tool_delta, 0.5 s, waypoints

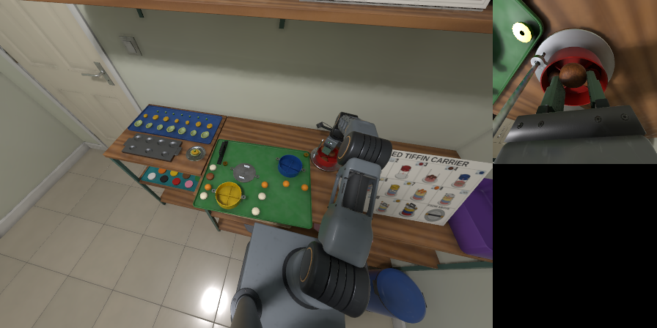R 434 672 559, 1 100 1, 69 -1 72, 39. Base. Head 14 55. Camera 744, 0 82 57, 100 0 0

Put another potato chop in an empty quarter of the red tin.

R500500524500500501515 B500500500
